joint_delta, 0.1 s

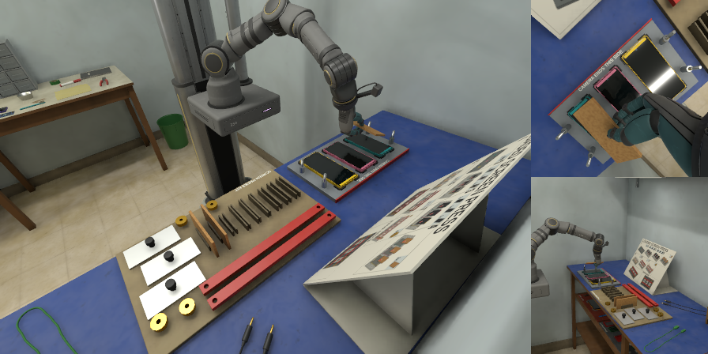R joints 135 -59 124 78 70 77 68, 550 191 888, -1 85 -52, -1 -52 -85, 2, tips 13 31 105, 20 46 105, 6 45 106. Torso joints 524. Base. Camera 945 -419 1288, -64 41 -64, 60 80 -9

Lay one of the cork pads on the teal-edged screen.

R486454512483568484501498t501512496i499496498m498494497 B500500500
